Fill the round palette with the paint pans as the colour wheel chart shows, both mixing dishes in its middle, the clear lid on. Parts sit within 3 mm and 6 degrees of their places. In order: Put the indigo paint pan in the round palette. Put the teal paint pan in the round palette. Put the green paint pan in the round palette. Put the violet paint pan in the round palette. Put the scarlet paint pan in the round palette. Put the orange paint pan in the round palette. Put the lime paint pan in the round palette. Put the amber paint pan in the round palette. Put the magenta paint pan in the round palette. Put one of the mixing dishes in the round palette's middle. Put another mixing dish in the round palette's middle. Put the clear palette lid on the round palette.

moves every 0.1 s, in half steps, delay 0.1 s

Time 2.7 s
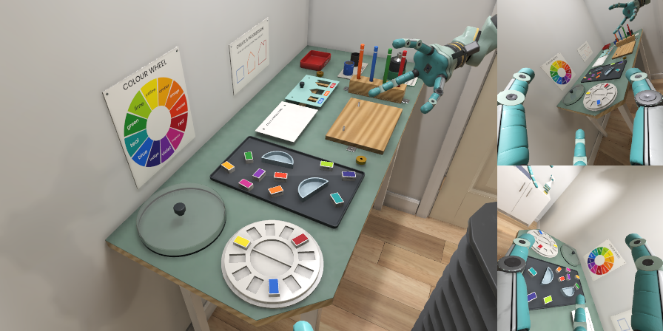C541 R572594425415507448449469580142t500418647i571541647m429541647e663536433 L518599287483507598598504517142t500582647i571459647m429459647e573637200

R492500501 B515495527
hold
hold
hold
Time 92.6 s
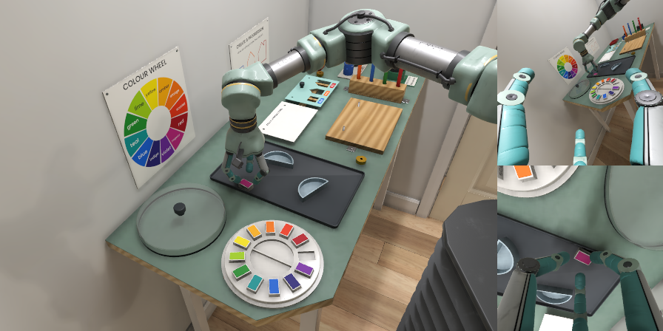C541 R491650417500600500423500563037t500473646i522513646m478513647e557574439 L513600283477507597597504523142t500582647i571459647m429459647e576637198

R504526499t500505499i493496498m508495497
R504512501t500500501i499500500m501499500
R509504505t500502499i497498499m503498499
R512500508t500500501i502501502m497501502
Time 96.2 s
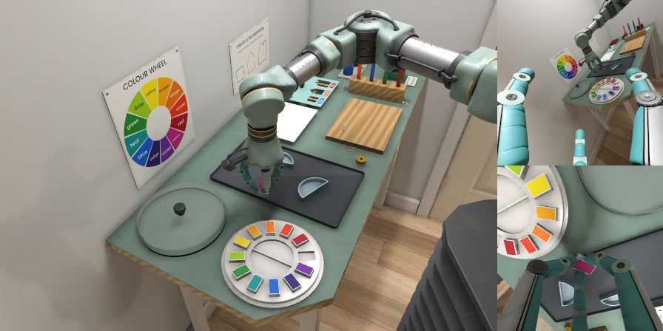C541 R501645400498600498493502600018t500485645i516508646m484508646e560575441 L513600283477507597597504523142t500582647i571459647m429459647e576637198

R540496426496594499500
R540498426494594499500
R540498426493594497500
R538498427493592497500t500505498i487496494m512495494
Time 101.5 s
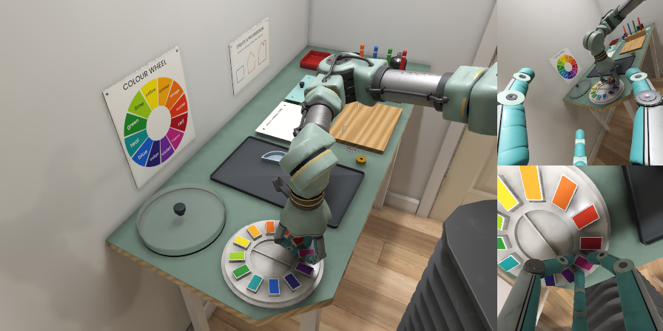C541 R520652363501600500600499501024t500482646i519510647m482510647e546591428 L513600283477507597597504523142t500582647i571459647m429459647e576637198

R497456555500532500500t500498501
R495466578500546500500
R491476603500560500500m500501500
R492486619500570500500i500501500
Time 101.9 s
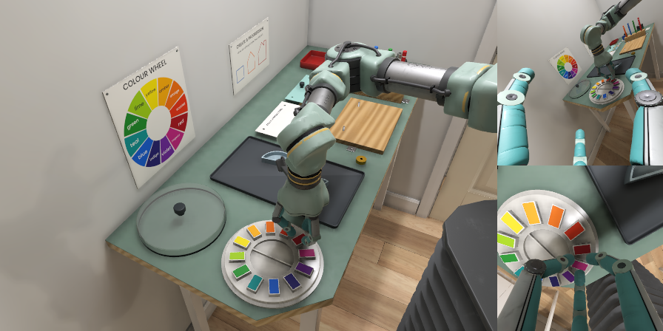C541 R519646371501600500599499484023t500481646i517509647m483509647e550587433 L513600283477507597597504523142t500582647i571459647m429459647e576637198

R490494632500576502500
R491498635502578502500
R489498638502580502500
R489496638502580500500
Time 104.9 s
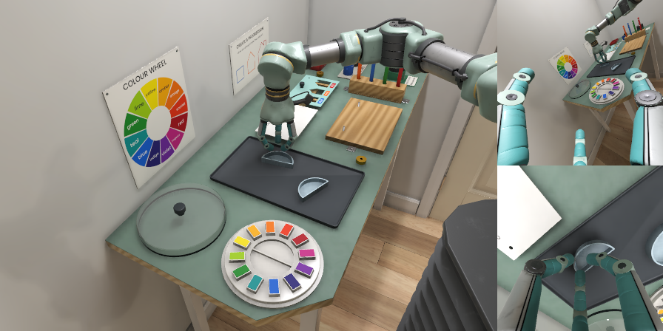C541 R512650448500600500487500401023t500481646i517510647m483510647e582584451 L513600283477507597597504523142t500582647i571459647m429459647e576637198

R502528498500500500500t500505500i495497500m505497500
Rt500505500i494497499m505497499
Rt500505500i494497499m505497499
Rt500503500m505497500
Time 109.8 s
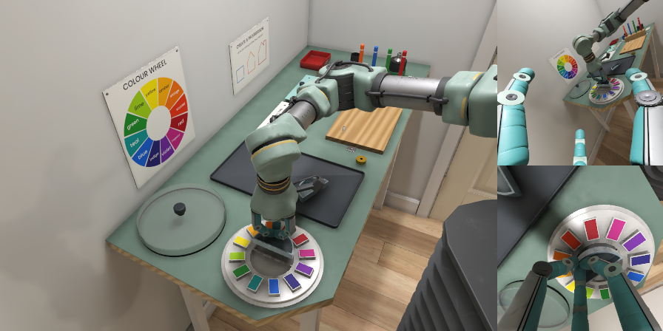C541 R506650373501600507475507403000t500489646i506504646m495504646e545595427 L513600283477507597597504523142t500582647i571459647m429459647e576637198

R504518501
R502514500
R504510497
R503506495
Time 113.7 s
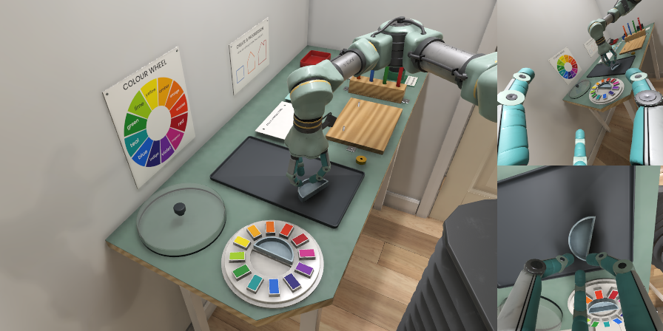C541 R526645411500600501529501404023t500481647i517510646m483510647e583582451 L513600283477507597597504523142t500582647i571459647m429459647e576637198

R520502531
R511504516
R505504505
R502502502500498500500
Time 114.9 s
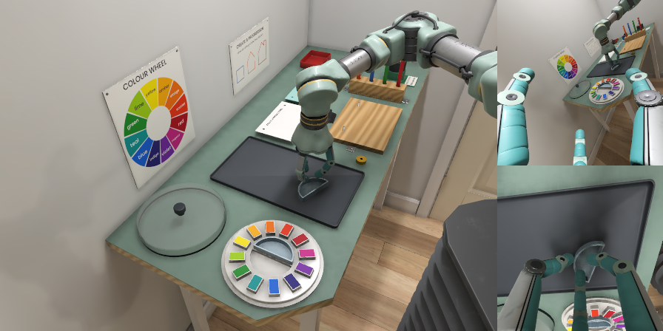C541 R530651418500600500539500408023t500481647i517510646m483510647e590581453 L513600283477507597597504523142t500582647i571459647m429459647e576637198

R502528500500500500500t500506500i496498500m504497500
R502514500t500506500i496497500m505497500
Rt500505500i496497500m505497500
Ri496497500m505497500
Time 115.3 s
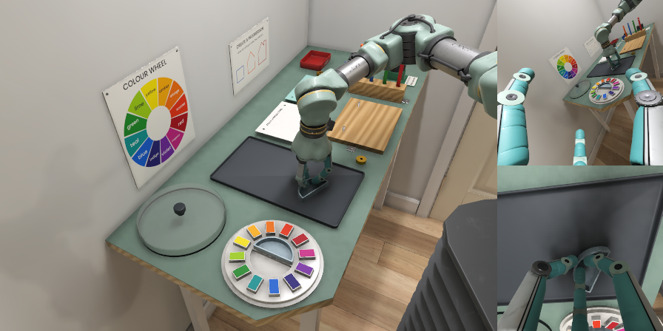C541 R530656419500600500540501408011t500488647i512507647m488507647e590583453 L513600283477507597597504523142t500582647i571459647m429459647e576637198

Rt500500499i495497500m505497500
Rm505497499
Ri495496499m505497499
Rt500502499i498498498m502498498
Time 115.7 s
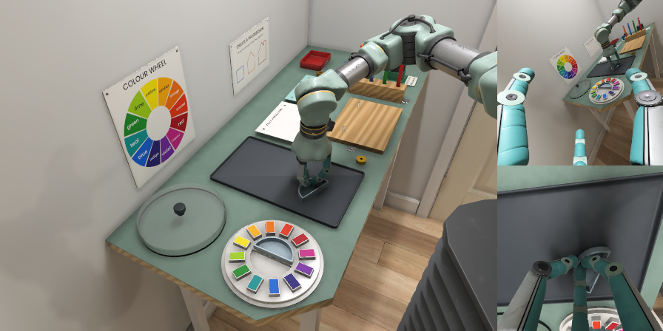C541 R530656418500600500540500408005t500487647i508505647m493505647e590583453 L513600283477507597597504523142t500582647i571459647m429459647e576637198

Rt500507498i494496496m507496496
Rt500511495i489493492m511493492
Rt500512494i487492491m514492491
R502494498
R502478498
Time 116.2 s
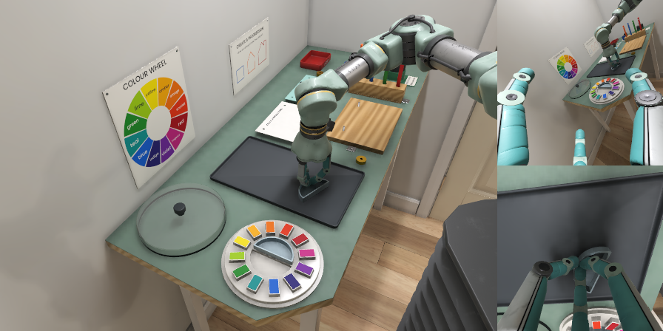C541 R530656418500600500540500408000t500489646i506504646m495504646e590583453 L513600283477507597597504523142t500582647i571459647m429459647e576637198

R501460496500498500500
R498446490500492500500
R492440477500482500500
R481446459498464500500
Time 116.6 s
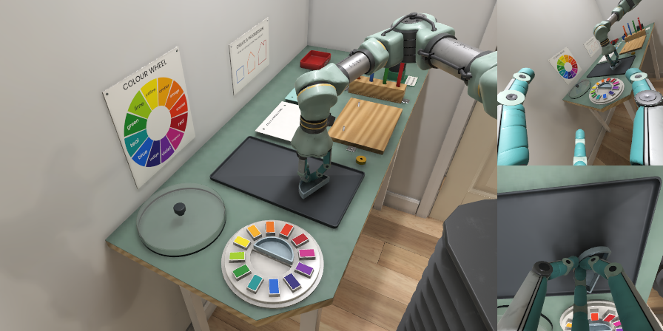C541 R530651418500600500541500409000t500490646i506504646m495504646e590582453 L513600283477507597597504523142t500582647i571459647m429459647e576637198

R472458440498448502500
R461472424498432502500
R454484410498420502500e414512472
R451492403498412502500
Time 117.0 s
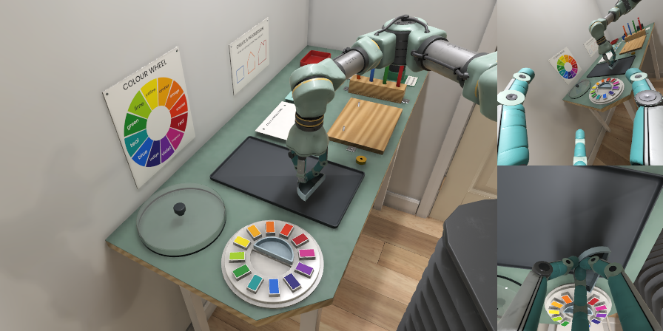C541 R525645409499600499564500423000t500490646i506504646m495504646e584582452 L513600283477507597597504523142t500582647i571459647m429459647e576637198

R448494399499410504500
R448496397499408504500
R448496397499408504500
R450496397501408504500
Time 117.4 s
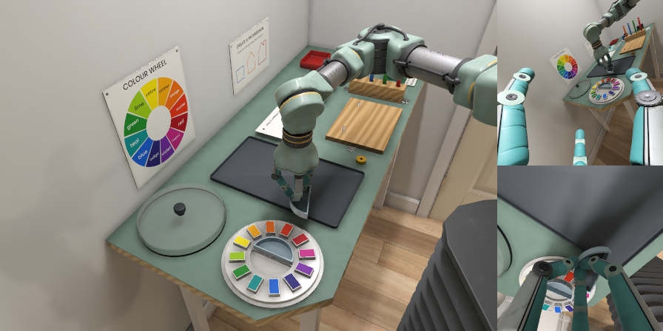C541 R517645394498600498592501461000t500490646i506504646m495504646e569584446 L513600283477507597597504523142t500582647i571459647m429459647e576637198

R450496397501408506500
R450496397501408506500
R448496397499408506500
R448498397499408506500
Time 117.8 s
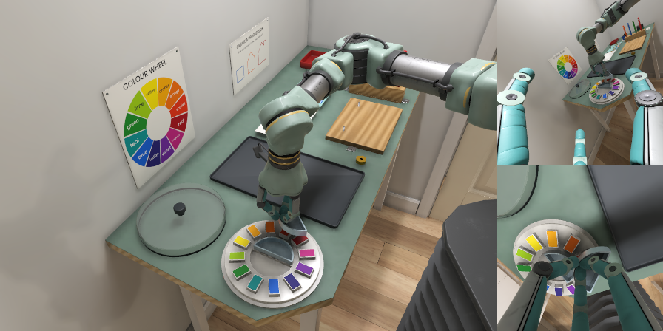C541 R509645378497600497600503509000t500490646i506504646m495504646e555585437 L513600283477507597597504523142t500582647i571459647m429459647e576637198

R448498399501410506500
R454500406501416506500
R460502418501426506500
R469506436501442506500
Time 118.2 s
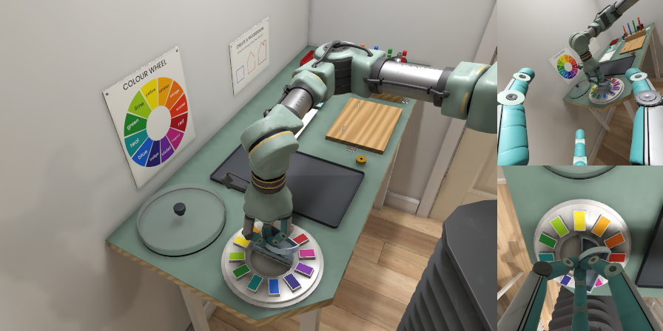C541 R500645362496600496582506557000t500490646i506504646m495504646e540584424 L513600283477507597597504523142t500582647i571459647m429459647e576637198

R478508455501458504500
R487512474501474504500
R496516487
R499516496
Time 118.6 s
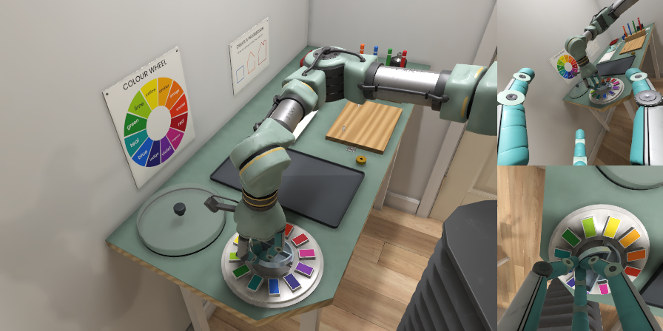C541 R497647356495600495570507571000t500490646i506504646m495504646e536584419 L513600282477507597597504523142t500582647i571459647m429459647e576637198

R502512498
R502506500
hold
hold
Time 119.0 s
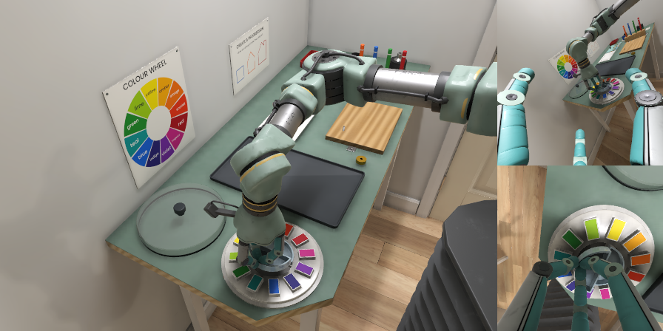C541 R497649356495600495569507572000t500490646i506504646m495504646e536585418 L513600283477507597597504523142t500582647i571459647m429459647e576637198

hold
R500508502
R500516502
R501522504498500500500
R500520502
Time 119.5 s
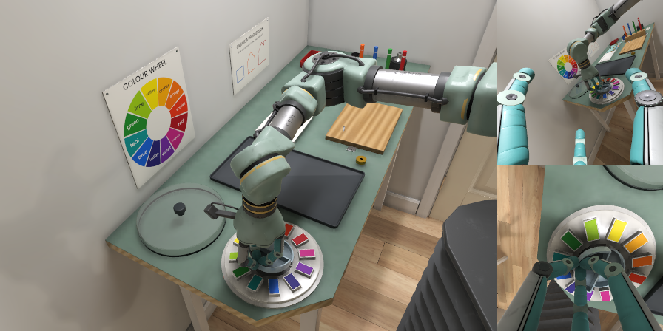C541 R497651356495600495569507572000t500490646i506504646m495504646e536586418 L513600283477507597597504523142t500582647i571459647m429459647e576637198

R502514502
R502508502
R507506503
R511502504
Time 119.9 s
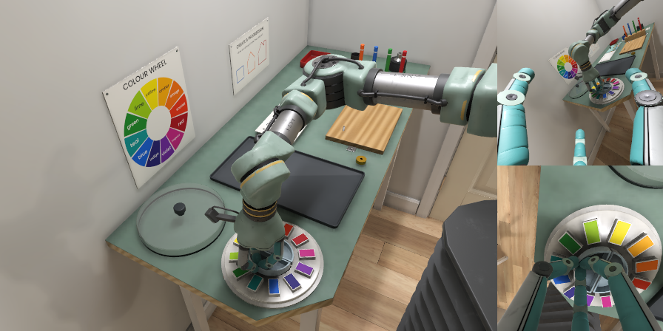C541 R497653356495600494569508572000t500490646i506504646m495504646e537588419 L513600283477507597597504523142t500582647i571459647m429459647e576637198

R509502505498500498500
R505502503497500494500
hold
R500502502497500494500
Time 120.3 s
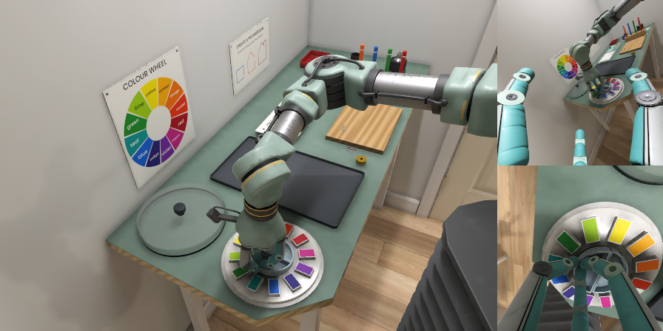C541 R497654356496600493569508572000t500489646i506504645m495504646e537588419 L513600282477507597597504523142t500582647i571459647m429459647e576637198

hold
hold
hold
hold
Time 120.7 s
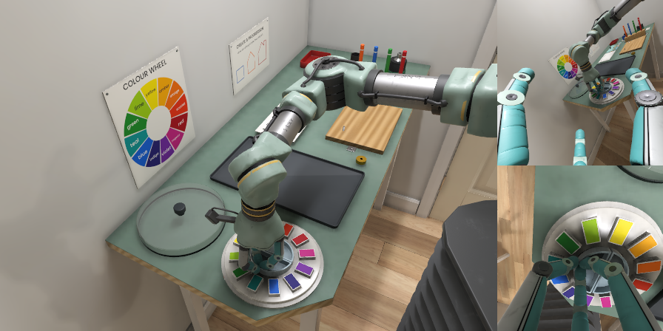C541 R497655356498600492569507572000t500489646i506504645m495504646e537589419 L513600282477507597597504523142t500582647i571459647m429459647e576637198

R503498504t500510495i489494493m511493492
Rt500505497i496497497m504497496
Rt500497500i505502501m495502500
R505498503t500495500i508504501m492504501
hold
Rt500497500
hold
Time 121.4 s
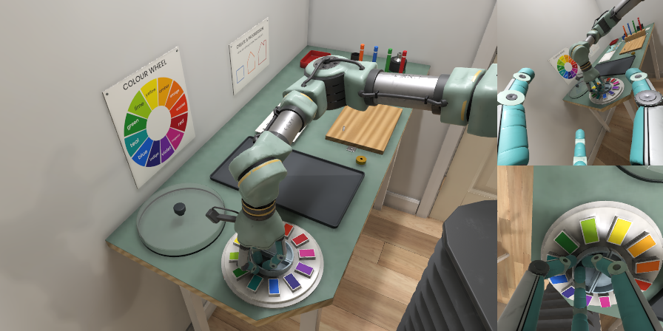C541 R497655357498600492569507572012t500485646i512507646m488507646e538589420 L513600283477507597597504523142t500582647i571459647m429459647e576637198

Rt500498501
R502492500
R502486500
R502474500
R500460502500502500500t500495500i504502500m496502500
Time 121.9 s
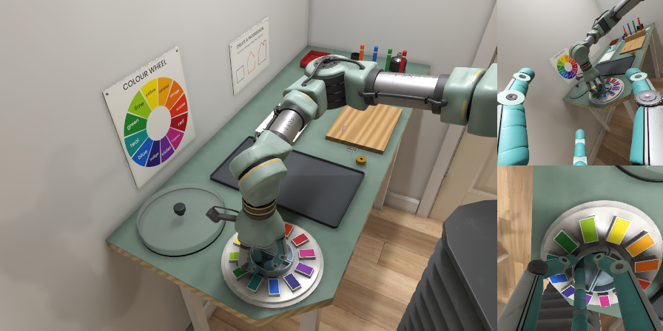C541 R498654357498600492569507572016t500483647i514508646m486508647e538588420 L513600283477507597597504523142t500582647i571459647m429459647e576637198

R491446510500506502500t500488500i511506500m489507500
R481440521501514504500
R462442537502526510500m492505500
R442454554502538514500
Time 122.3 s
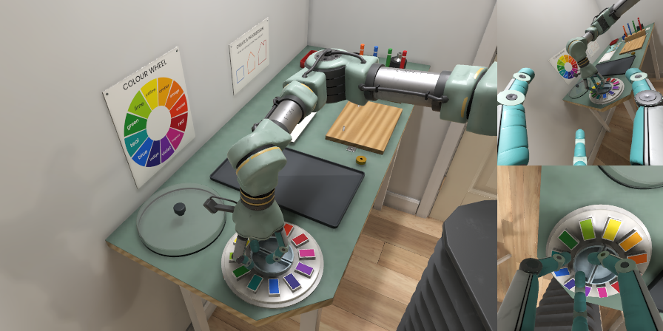C541 R496647358497600493571507570035t500473647i521512646m479512647e538585421 L513600283477507597597504523142t500582647i571459647m429459647e576637198

R423468570501550520500
R411482582500558524500i501501500
R402490590498564527500
R400496594497566529500
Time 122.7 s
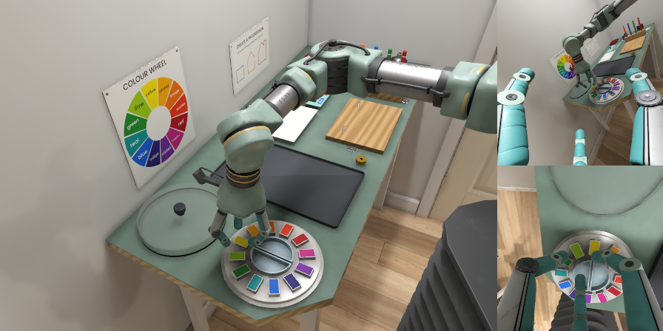C541 R486642367487599495584514552042t500471647i525514646m475515647e540582423 L513600283477507597597504523142t500582647i571459647m429459647e576637198

R398498594493566530500
R400498594491564532500
R407498587489558530500
R418498577490552526500
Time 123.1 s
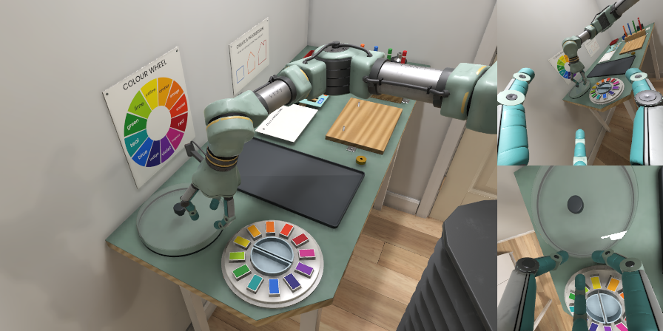C541 R469642381471596499594528520042t500471647i525514646m475515647e542584425 L513600283477507597597504523142t500582647i571459647m429459647e576637198

R437498561492540522500
R454498542492530515500
R472500525
R486502513
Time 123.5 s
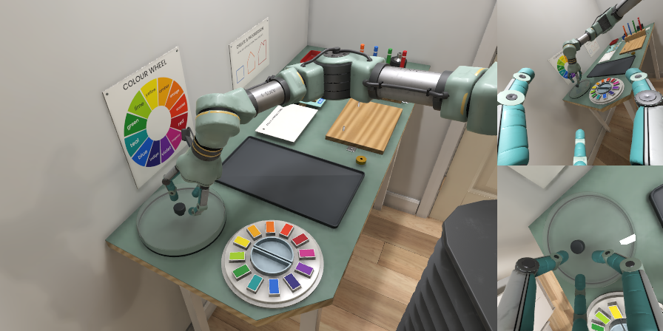C541 R458642392460592503592540496042t500471647i525514646m475515647e542588425 L513600283477507597597504523142t500582647i571459647m429459647e576637198

R495502505
hold
R500498500500500502500
hold
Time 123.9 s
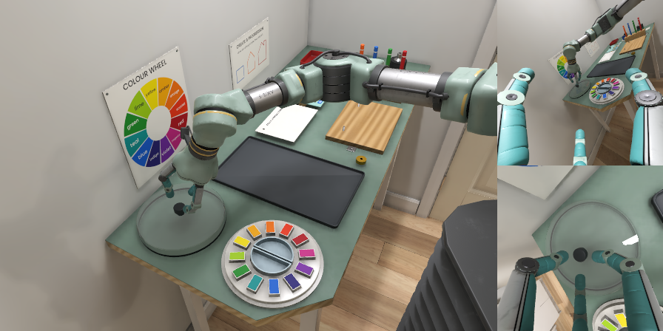C541 R455642394459591503591541492042t500471647i525514646m475515647e542588425 L513600283477507597597504523142t500582647i571459647m429459647e576637198

hold
hold
R496514499
R487528498
R484540499
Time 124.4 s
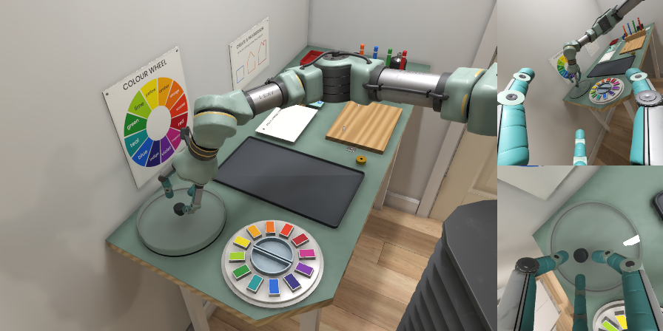C541 R455643394458591503590542492042t500471647i525514646m475515647e542589425 L513600283477507597597504523142t500582647i571459647m429459647e576637198

R482542499
R486534500
R490524500502500502500t500505500i497498500m504497500
R496514501t500513500i490494500m511493500
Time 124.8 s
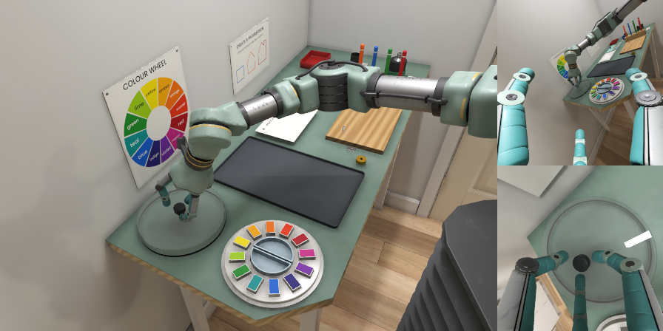C541 R452650393458591503590542492042t500471647i525514646m475515647e540592422 L513600283477507597597504523142t500582647i571459647m429459647e576637198

Ri490494500
R500502500t500506499i494497500m506497499
Rt500503498i497499498m504498498
Rt500508496i491495495m511495494
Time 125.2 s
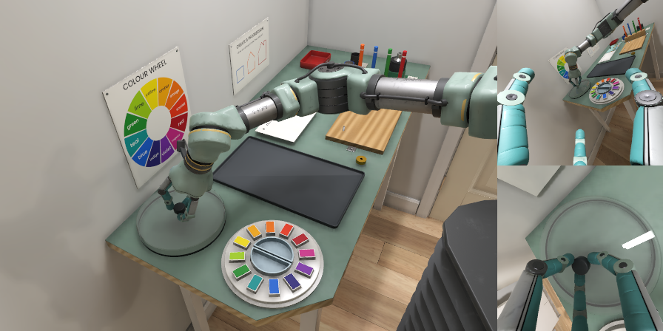C541 R451651393458591504590542492026t500481647i519511647m482510648e540593421 L513600283477507597597504523142t500582647i571459647m429459647e576637198

Rt500512494i485492492m516491491
Rt500513494i483491491m518491490
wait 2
R502478502
R504460499
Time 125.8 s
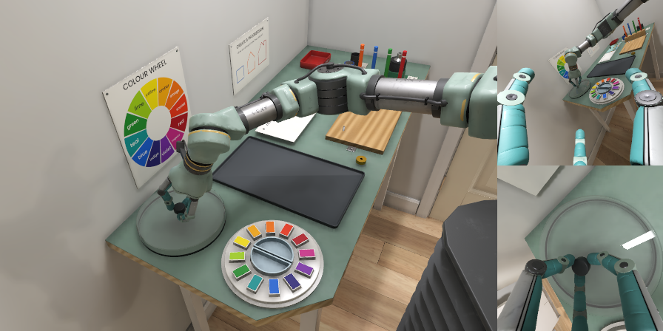C541 R451651393458591504590542492023t500483646i519510646m483509646e540593421 L513600283477507597597504523142t500582647i571459647m429459647e576637198

R511440494
R526434485
R546440474
R567452462500500498500
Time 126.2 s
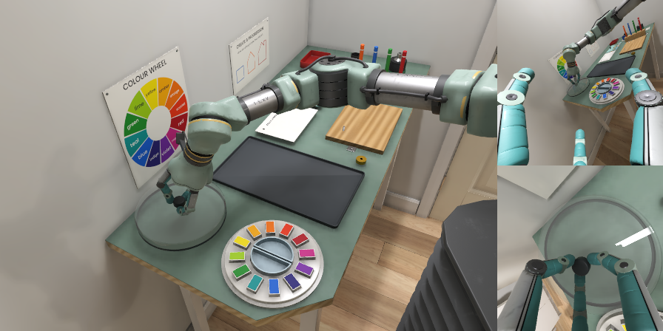C541 R453644393458591504590543492023t500483646i519510646m483509646e540590423 L513600283477507597597504523142t500582647i571459647m429459647e576637198

R587468451
R600482442
R609490437499500496500
R613494434
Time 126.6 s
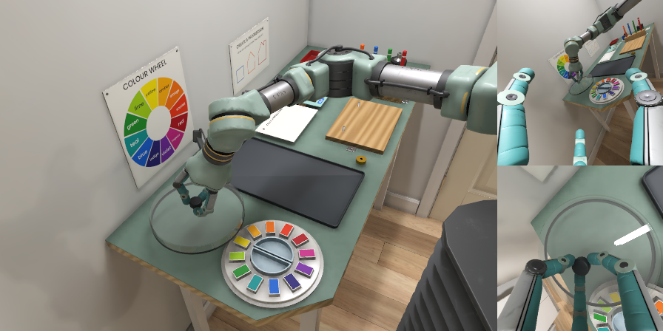C541 R465639385458591504590542492023t500483646i519510646m483509646e544587427 L513600283477507597597504523142t500582647i571459647m429459647e576637198

R616496434
R616496434
R616498434499500496500i482492492
R613498436
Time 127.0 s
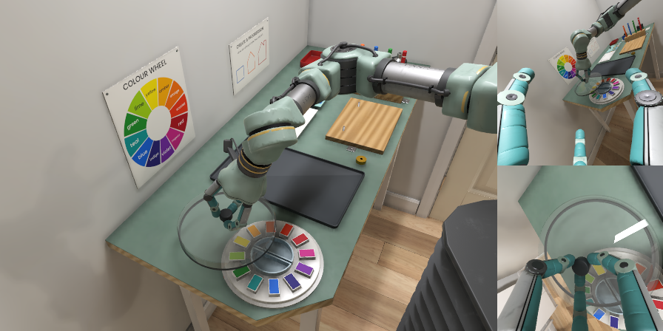C541 R483639375459591504591541492023t500483646i519510646m483509646e547587430 L513600283477507597597504523142t500582647i571459647m429459647e576637198

R604498442
R593498448
R572498459
R554502471
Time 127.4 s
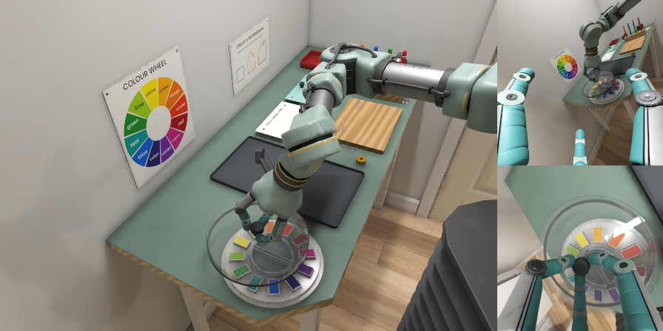C541 R498639366460592504591540492023t500483646i518510646m483509646e546587430 L513600283477507597597504523142t500582647i571459647m429459647e576637198

R533508482500500498500
R519514491
R510514496
R504510499
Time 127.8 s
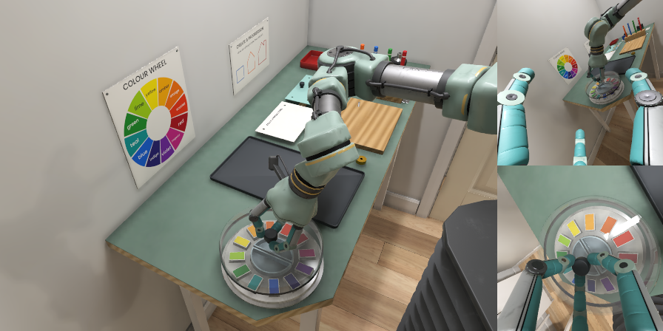C541 R503641363461592504592539492023t500483646i518510646m483509646e545588428 L513600283477507597597504523142t500582647i571459647m429459647e576637198

R502504500
hold
hold
hold
R502508502498500500500
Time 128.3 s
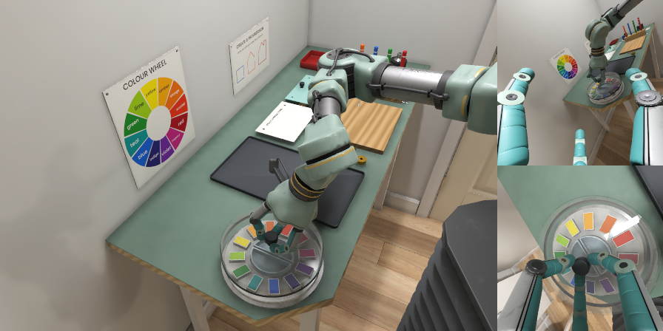C541 R503642363461592504592539492023t500483646i518510646m483509646e545589428 L513600283477507597597504523142t500582647i571459647m429459647e576637198

R504518501
R505524503496500503500i482492491m518492492
R505522505494500503500
R503518504
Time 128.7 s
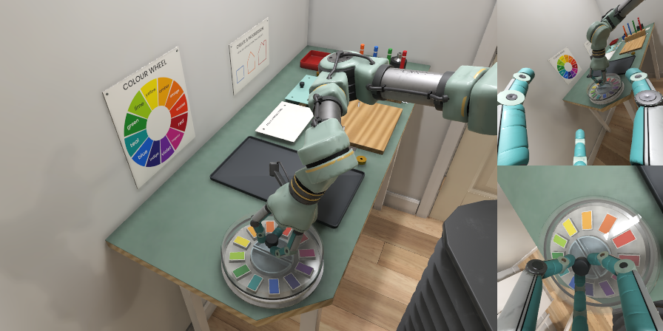C541 R504645363461592503592539491023t500483646i518511646m483510647e546591429 L513600283477507597597504523142t500582647i571459647m429459647e576637198

R502516500
R501512496500500500500t500510495m519491490
R501510492502500500500
R501508492504500499500
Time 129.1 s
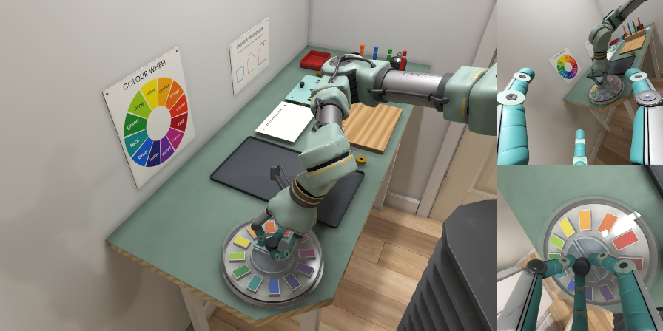C541 R503648363460592501591540491023t500483646i518511646m483510647e548593430 L513600283477507597597504523142t500582647i571459647m429459647e576637198

R501506494506500499500
R501506496508500499500
R504506497
hold
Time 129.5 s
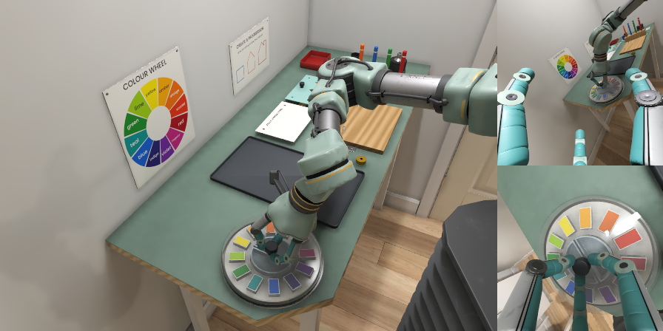C541 R503650363461592504592539492023t500483646i518511646m483510647e546593428 L513600283477507597597504523142t500582647i571459647m429459647e576637198

R504502499
R502502500502500502500m519493491
hold
hold
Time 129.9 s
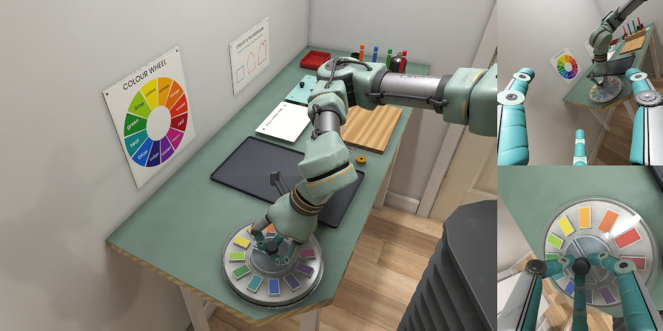C541 R503650362461592505592540492023t500483646i518511646m483509647e545593427 L513600283477507597597504523142t500582647i571459647m429459647e576637198

hold
Rt500508497i486493494m514495494
R502500502t500503499i495498498m505498498
R504498501t500499500i501500500m499500500
R504496501t500498500i502501500m498501500
R508488501t500497500i503502500m497502500
R512478500t500501500i499500500m500501500
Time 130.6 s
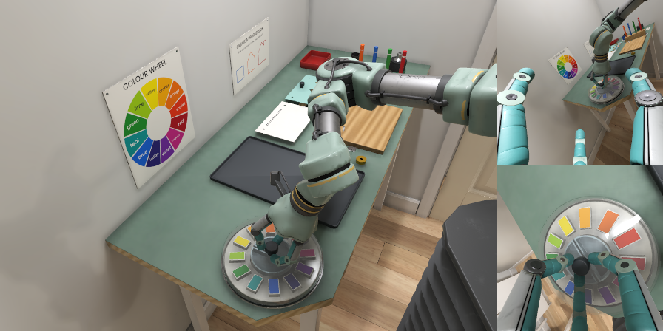C541 R504650362460592506591540493027t500480646i520511647m481510647e545593427 L513600283477507597597504523142t500582647i571459647m429459647e576637198

R520454499t500495500i503502500m497503500
R528432497t500485500i511506500m490507500
R536408496t500477500i518510500m483510500
R542390497i514508500m485509500
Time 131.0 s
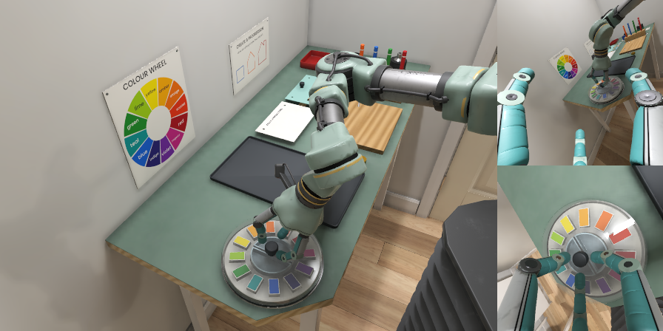C541 R506643362460592506591540493043t500470647i526515647m475514647e545590427 L513600283477507597597504523142t500582647i571459647m429459647e576637198

R542382497t500491500
R542384499
R535400500m499501500
R528422499
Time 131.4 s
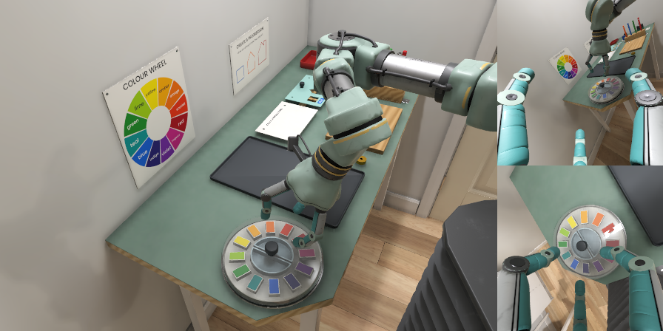C541 R512626362460592506591540493070t500457647i537521647m463521647e543580428 L513600283477507597597504523142t500582647i571459647m429459647e576637198

R518448501
R512468500500500498500
hold
hold
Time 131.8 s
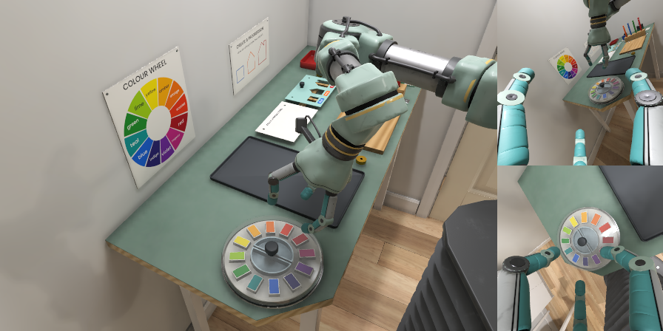C541 R515618362461592506591540493070t500457647i537521647m463522647e543573428 L513600283477507597597504523142t500582647i571459647m429459647e576637198

hold
hold
hold
hold
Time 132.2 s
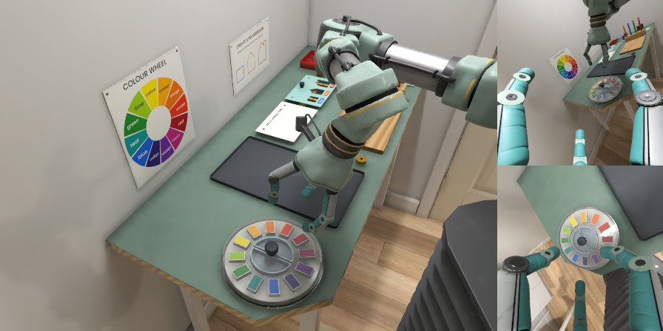C541 R515618362461592506592539493070t500457647i537521647m463522647e543573428 L513600283477507597597504523142t500582647i571459647m429459647e576637198

hold
hold
hold
hold
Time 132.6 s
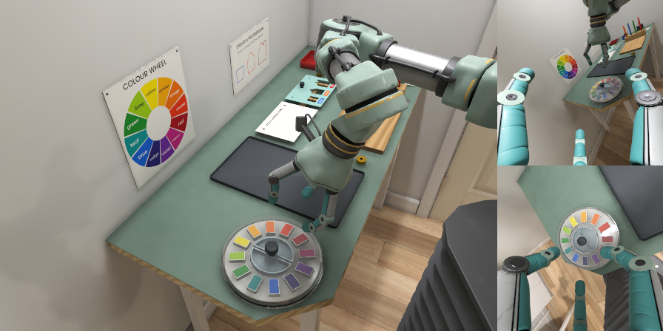C541 R515618362461592506592539493070t500457647i537521647m463522647e543573428 L513600283477507597597504523142t500582647i571459647m429459647e576637198

done
